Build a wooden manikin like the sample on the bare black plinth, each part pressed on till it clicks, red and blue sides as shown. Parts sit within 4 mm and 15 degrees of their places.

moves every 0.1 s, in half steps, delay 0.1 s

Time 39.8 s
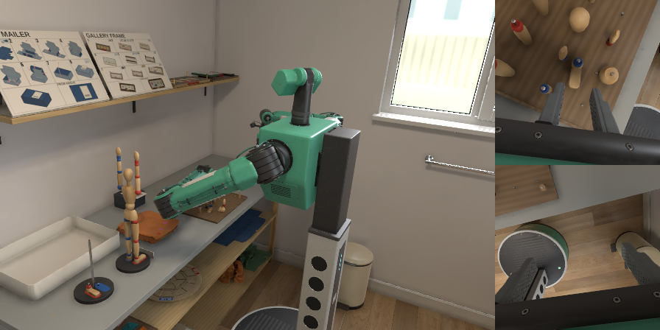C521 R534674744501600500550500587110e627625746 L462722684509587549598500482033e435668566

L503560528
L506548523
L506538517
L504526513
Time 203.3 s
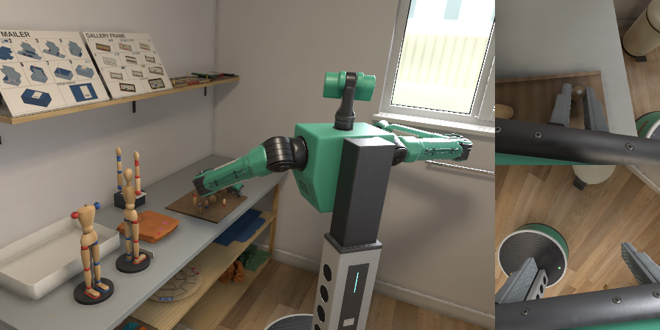C521 R679674713500600500596500529110e748624651 L502734740539580546576500435016e464672626

L490454459499496501500
L480454432497494503500
L475456412494494503500
L472462398494492503500e447462421
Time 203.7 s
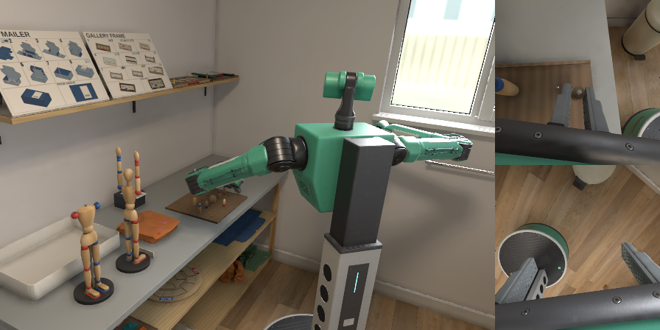C521 R679674713500600499596500529110e748624651 L499725730536581546578501438016e457668618

L472468392494490503500e449458418
L471472391494490503500
L471476391492492503500
L471476391493492504500
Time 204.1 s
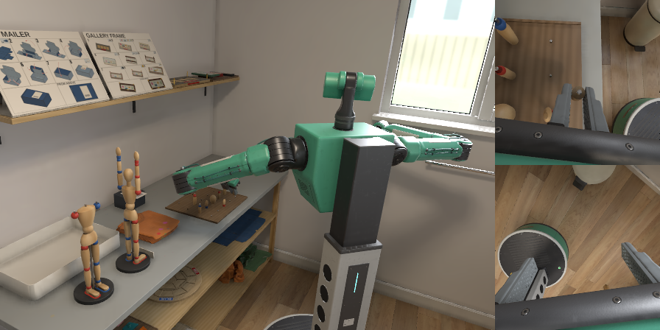C521 R679674713500600500596500529110e748624651 L493719708530584545582501443016e446659600

L471478388493490504500
L469478387494490503500
L469480390493490501500
L468482388492490503500
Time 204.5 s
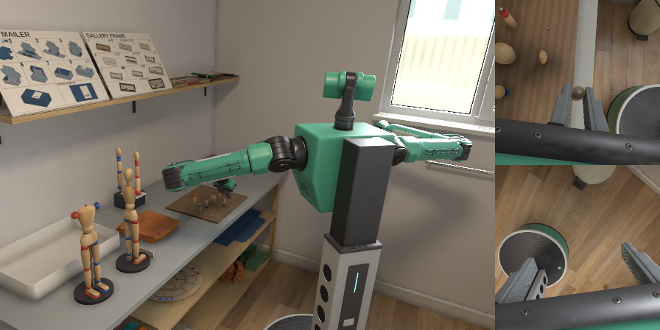C521 R679674713500600500596500529110e748624651 L487714685525587543586501449016e439648581

L469484390492490503500
L469484390492490503500
L469484390492490503500
L468484388492490503500
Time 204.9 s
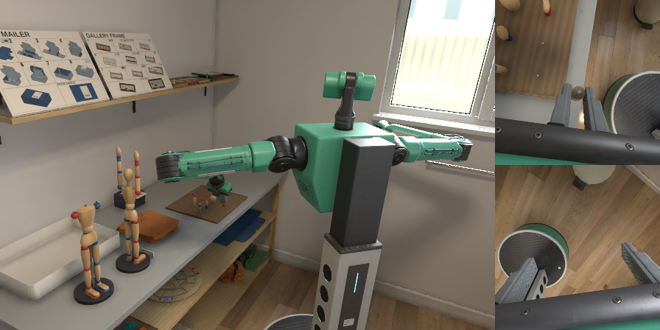C521 R679674713500600500596500529110e748625651 L481711662519590540590500456016e437631562

L466484390493490504500
L466484390493490504500
L466486390492490503500e531400438
L466486390490490501500
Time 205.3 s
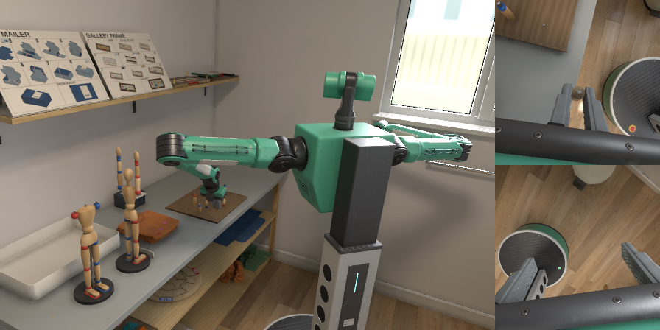C521 R679674713500600500596500529110e748625651 L474708639514592536593501463016e441608547

L464484390492490503500
L464486390492490503500
L465486391492490503500
L461486390490488501500e551416475
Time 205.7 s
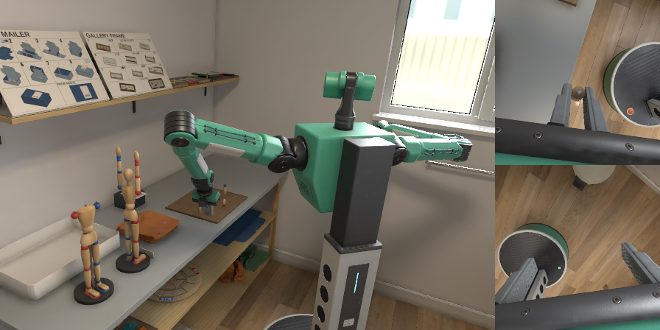C521 R679674713500600500596500529110e748625651 L466705616510594532596500471016e450588537

L459486391490488501500e551426478
L456484394492488503500e551440475
L452482392492488503500e555454459
L449482395492490503500e560476441
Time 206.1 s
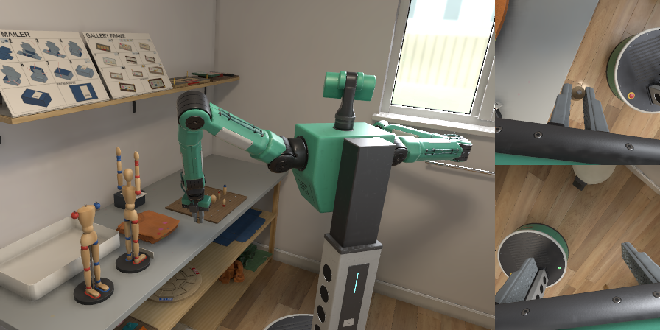C521 R679674713500600500596500529110e748625651 L457701593505596527598500479016e461571532

L448482397490490501500
L444478398492490500500
L438472404494488500500
L434468411496490501500
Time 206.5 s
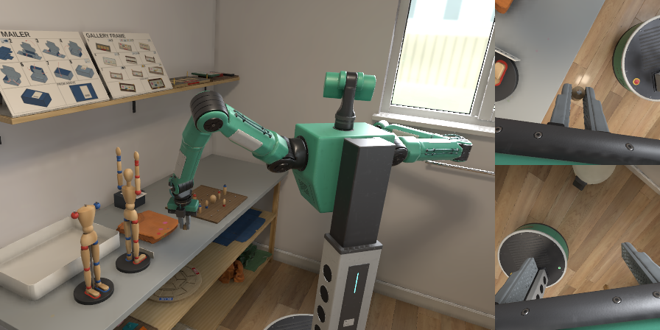C521 R679674713500600500596500529110e748625651 L448698575503597522599500486016e474569518

L431464416496490501500
L427460423500490500500
L421454432503492500500
L418446438507494501500
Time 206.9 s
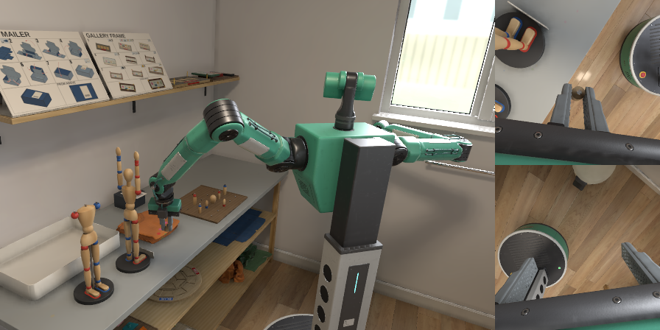C521 R679674713500600500596500529110e748625651 L434691557502598521600500494016e485572506

L420442445510494501500e518526473
L421438452511494500500e509528480
L420434453513496499500e500530486
L418432457516496499500e490532490
